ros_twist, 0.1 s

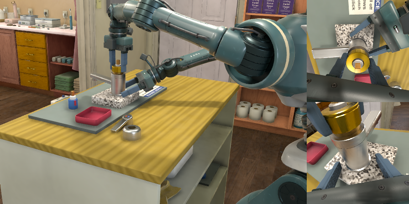R 601 266 57, 40 80 -43, 89 -45 0, 81. L 608 284 150, 0 0 -100, -97 -22 0, 48. Base. Camera -461 952 442, 74 -59 -32, -61 -79 3

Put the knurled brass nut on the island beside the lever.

right_twist: {linear: {x: 0.000, y: 0.000, z: 0.000}, angular: {x: 0.00, y: 0.00, z: 0.00}}
right_gripper: {position: 0.081}
left_twist: {linear: {x: 0.006, y: -0.001, z: -0.001}, angular: {x: 0.01, y: -0.04, z: 2.05}}
left_gripper: {position: 0.042}
cmd_vel: {linear: {x: 0.000, y: 0.000}, angular: {z: 0.00}}
